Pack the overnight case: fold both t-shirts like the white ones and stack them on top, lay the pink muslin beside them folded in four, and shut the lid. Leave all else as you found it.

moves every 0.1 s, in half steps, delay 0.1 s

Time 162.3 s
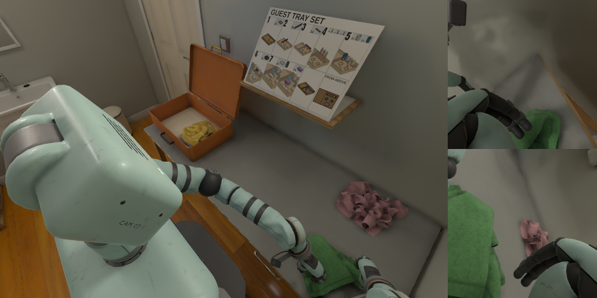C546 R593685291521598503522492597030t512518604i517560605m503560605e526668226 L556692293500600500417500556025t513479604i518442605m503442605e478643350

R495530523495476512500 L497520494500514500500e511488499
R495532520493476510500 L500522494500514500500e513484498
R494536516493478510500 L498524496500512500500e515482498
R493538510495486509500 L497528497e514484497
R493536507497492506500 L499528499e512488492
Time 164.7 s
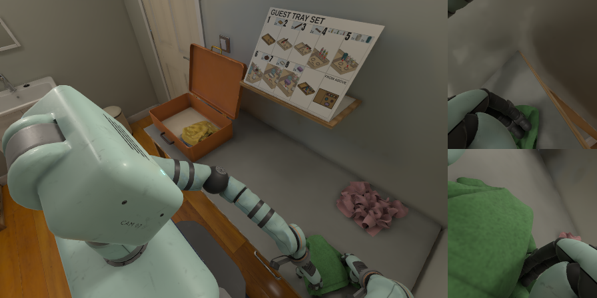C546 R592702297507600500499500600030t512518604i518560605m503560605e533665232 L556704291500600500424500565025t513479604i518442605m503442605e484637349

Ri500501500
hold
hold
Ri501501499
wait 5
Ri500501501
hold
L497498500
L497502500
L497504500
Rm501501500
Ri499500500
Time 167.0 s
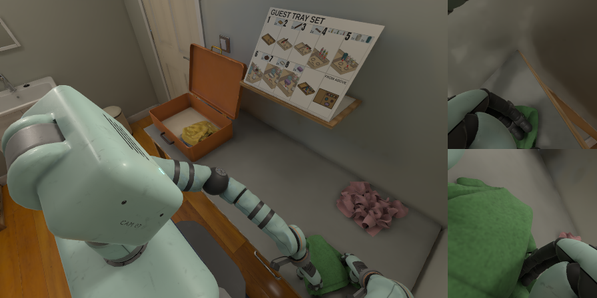C546 R592702297507600500499500600030t512518604i518560605m503561605e533665232 L557705290500600500424500565018t513476605i517445605m503445605e484637348

L499500499t500495500i500506500m500505500
L500500500t500495500m500505500
Rm500499500 L500500500t500495500i500506500m500505500
Lt500495500i500507500m500505500
L497500500t500495500i500507500m500505500
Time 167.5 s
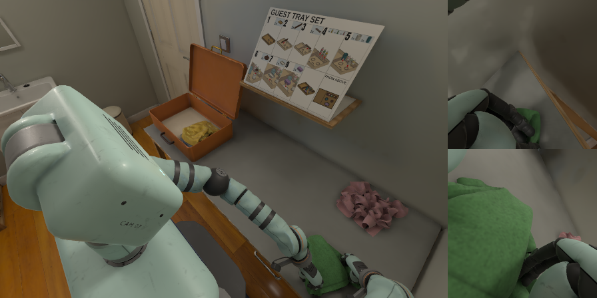C546 R592702297507600500499500600030t512518604i518560605m503561605e533665232 L557704290500600500424500565007t513470605i517450606m503450605e484637347

L497502500t500495500i500508499m500505500
Lt500495500i500509497m500505500
Lt499494500m500505500
Lt500494500m500506500
Rm501500500 Lt501488496i499505498m500503498
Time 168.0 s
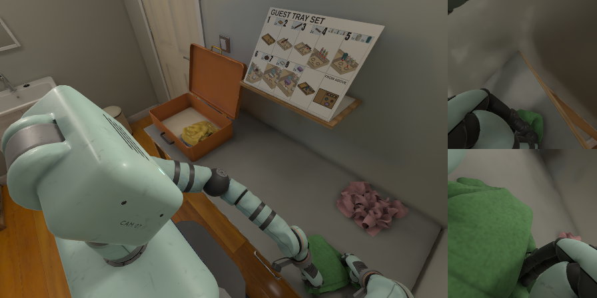C546 R592702297507600500499500600030t512518604i518560605m503560605e533665232 L558704290500600500424500565000t512465606i518458605m503458606e485637346

Lt503471487i498517492m501509495
Ri500501499m500501500 Lt506460476i496526485m502513492
Lt508461474i496528483m502513492
hold
Lt508465476
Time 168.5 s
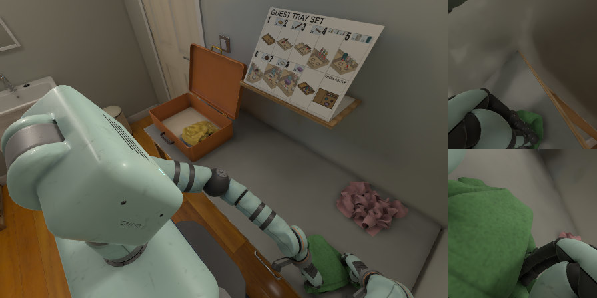C546 R592702297507600500499500600030t512518604i518560605m504561605e533665232 L558705290500600500424500565000t511456603i518461604m503462604e484637346

Rt501504500i500499501m500499500 Lt508467477
Rt501511498i500495500m500496499
Rt502518495i499490498m500494498 Lm502512493
Rt501513497
Rt500504500i500497500m500497500 Lt508471479
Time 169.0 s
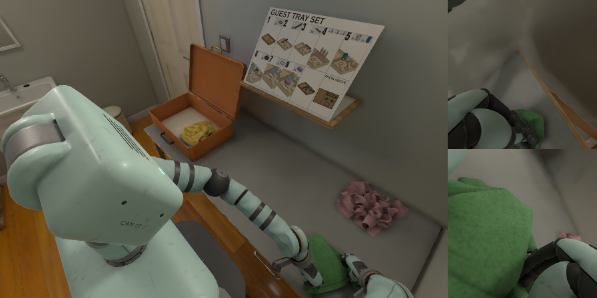C546 R592702297507600500499500600013t513530602i517554604m504556604e533665232 L558705290500600500424500565000t511450601i518462604m504467601e484637346

R499492499t500495502i500502501m500500501
R499484499m500500501
R499474499t500495502m500499501
R498466496i500501501
R497464492t499497501
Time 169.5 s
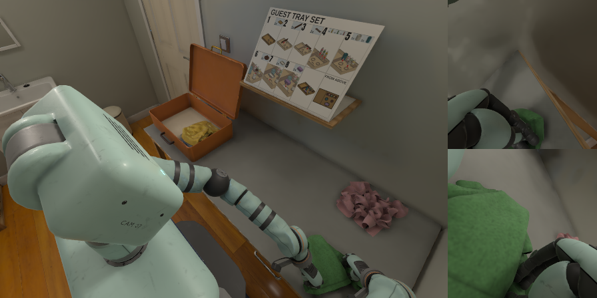C546 R592698297507600500499500600015t513527603i517554604m504555605e535665230 L558705290500600500424500565000t511450601i518463604m504467601e484637346

R492466488t499494501i501503501m500503500
R491472486t500492500i501505500m500506500
R494482489
R496492496t500496500i500503500
hold
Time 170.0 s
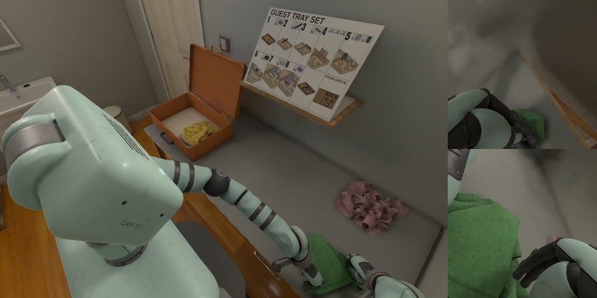C546 R591692294507600500499500600028t513519604i518559605m504560605e535664227 L558705290500600500424500565000t511450601i518463604m504467601e484637346

hold
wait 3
R494496500500496500500 L497494500t508474481i496521486m501506496
R489498501500490500500 L497490500t505485491i497514492m500502499e507488504
R485498502500486503500 L497486500t503507501i500498499m499491502
R485500502499484504500 L497484500t502513504i500495502m499491504
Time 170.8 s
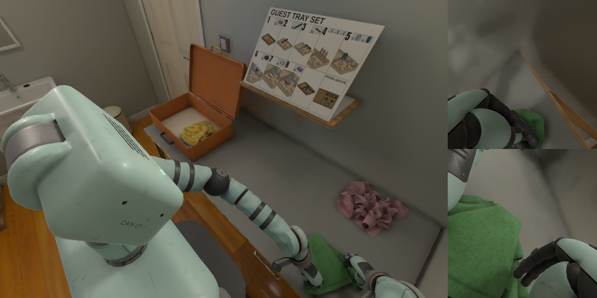C546 R589692294507600500494500600030t513518604i518560605m504560605e536664227 L558704290500600500424500565000t511451601i518463604m504467602e485635347

R486500503499482504500 L497486500t501518504i500491502m499489504
R487500502502484504500 L497490500t501514504i500494502
R490500502500490503500 L497492500t500519504i501489502m499488504
R490502502500494503500 L497492500t500514504i502493503m499488506
R492502503500494503500 Lt500520503i502488503m498482506
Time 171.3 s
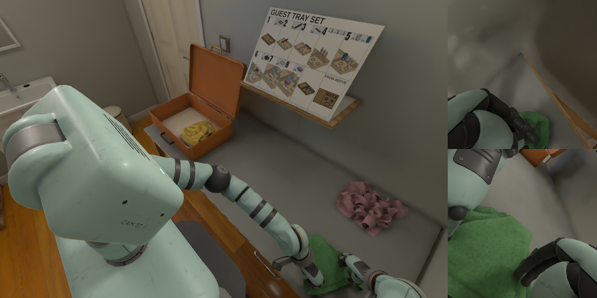C546 R587693294503600500481500598030t513518604i518560605m504560605e538663227 L558702290500600500424500565000t512454600i518460604m504466599e486635348

R493502502499494501500 L497494500t499516504i502492503m498486507
R496502502499494501500 L499494499t499522504i502487503m498485506
R496504502500496503500 Lt498517504i502489504m498485508e507490498
R496502502500498503500 Lt498523504i503484504m497479508
R497500500499498501500 Lt497527505i503481504m497477509
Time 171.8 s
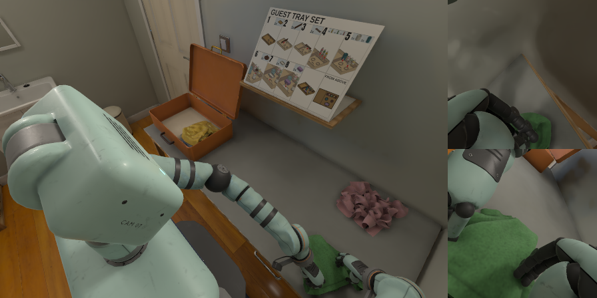C546 R586695295501600500476500597030t513518604i518560605m504560605e539662227 L558701290500600500424500565000t512456597i519459604m504466597e486634348

Li501485502
L497496500t499510501i500492500m500490501
Lt501504501i498496499
Lm501496500
Li498501498m501499500
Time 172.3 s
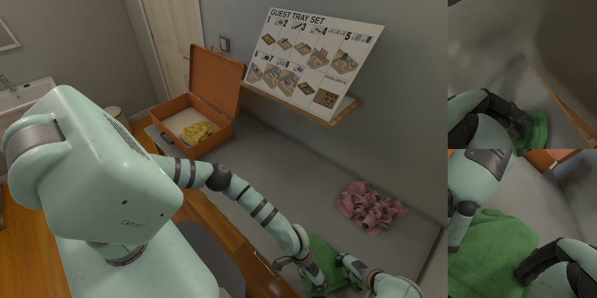C546 R586695295500600500476500597030t513518604i518560605m504560605e539662228 L558701290500600500424500565031t510483603i520438608m502440606e486633348

Lt501500501
Lt501499501
Lt501499501
Li499500500
Lt501500500i499500499m501500499
R497498500 Lt501499500i499501499m501501499
R497506500 L496500504500506500500
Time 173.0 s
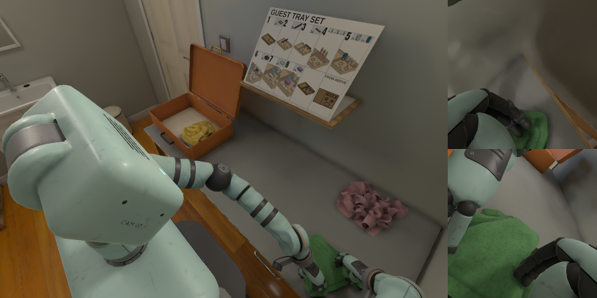C546 R586695295500600500476500597030t513518604i518560605m504560605e539662228 L558701290500600500424500565030t512482604i518440606m503440605e486633348

R497514500 L495504509500514500500t501498500i500502500m500502500
R497520500 L496506510500520500500t501497500i500503500m500501500
R497524500 L496508507500524500500t502485497i500510498m500505499
R497526500 L497512503500520500500t500499500i500501500m500501500
R497524500 L499516499500512500500t501489497i500508498m500505499
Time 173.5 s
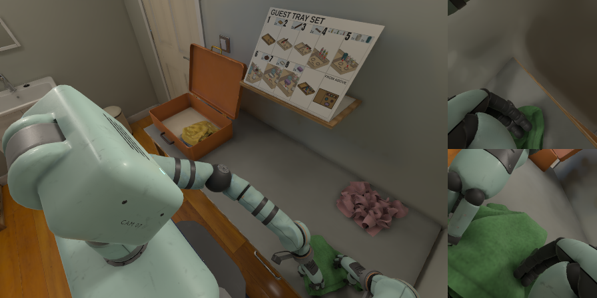C546 R585700295500600500476500597030t513518604i518560605m504560605e538663228 L557703291500600500434500575021t513477604i518444605m503442605e486634348

R497520500 L500514497500508500500t499506502i500495501m500498501
Rm500501501 L500512497
R499508499i500502501m500502502 L499508499500502500500i500493502m500494503
R500504500m500503502 L500506500t500504501i500492502m500493504
Ri500503501 L499504501t500505501i500491502m500492504
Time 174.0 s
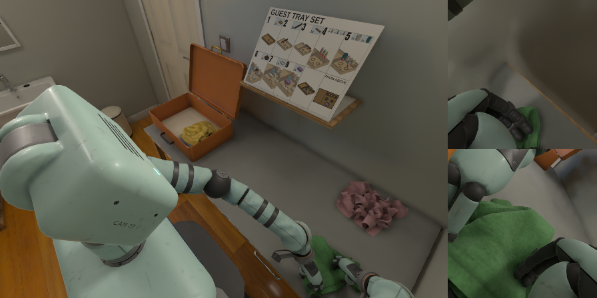C546 R585703295500600500476500597028t513518604i518559605m503559604e537663229 L558705291501600499439501580016t513476604i517447604m503446603e486635344

Li500491502m500491504
R499504499m500504502 L499504499i501491502m500490504
Ri500504500 Lt500500499i501492501m500490503
R499504499m500504502 L499504499i501492500m500489503
Li500493500
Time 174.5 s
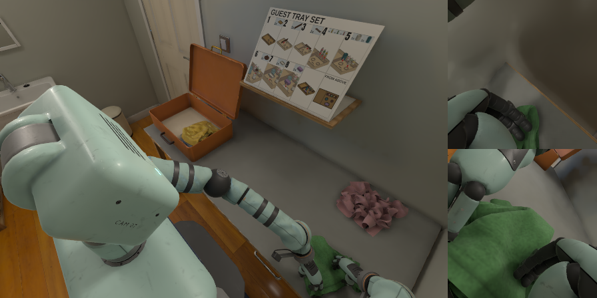C546 R585703295500600500476500597029t513518604i517559605m503559605e537663229 L558705291501600499439501580024t513481605i518442606m504445604e486635344

R499502499m500504502 L499502499i500495501m500490503
Ri501504501 Lm500490503
Rm500504501 Li500499501
Lm499491503
Rm500504501 L499504499i501500500
Ri500503501 Li500501500
Lt500499501i500503500m500497502
L497500500t500495499i500507498m500501500
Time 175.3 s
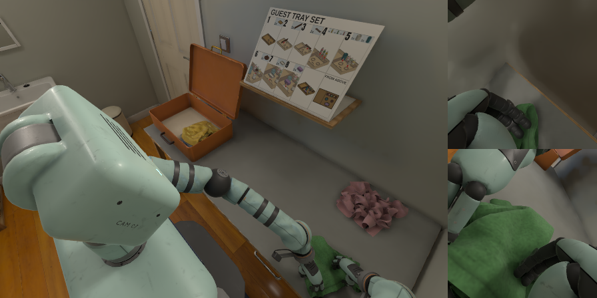C546 R585702295500600500476500597030t513518604i518561606m504561605e537663229 L558704291501600499439501580027t513480604i518439606m503442605e486635344

L496498502t500499500i500505499m500502500
L493498499500500500500t500496500i500506499
L491502498499500499500t501488497i500509498m500505499
Ri500502500 L491508498496500499500t500499500i500501500m500501500
L494512497496500499500t499503501i500497501
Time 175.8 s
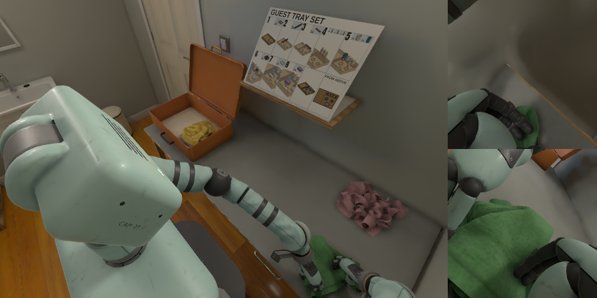C546 R585702295500600500476500597030t513518604i518561606m504561605e537663229 L557705290501600498440502580012t513471603i518449604m503445604e486636346

L497514500t499507502i500494502
Rm499503502 L499512499499500499500i500492502m501498502
Rt501500501 L497510500t499506502i500492502m501497503
L497508500t499506501i500491501
L497506500t499507501i500492501m500496502
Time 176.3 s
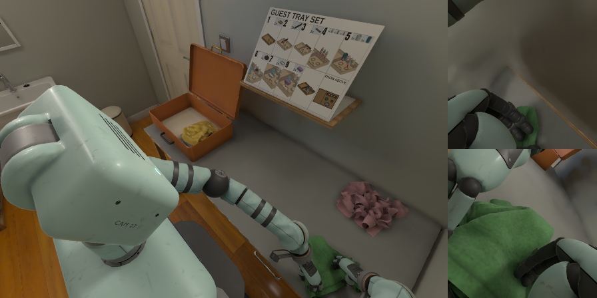C546 R585702295500600500476500597030t513518605i518560605m503560606e537663229 L557705290503600496440505580015t513474604i517445605m504446604e485637345

Rt500499500 L497504500t499508501i500493501m500495502
Rm500504501 Lt499508501
Lm500494503
Li501497501
Lt500506501i501498501
Li501499501m500494503
Lm500493502
Rt500499499 Lt500504501i501500500
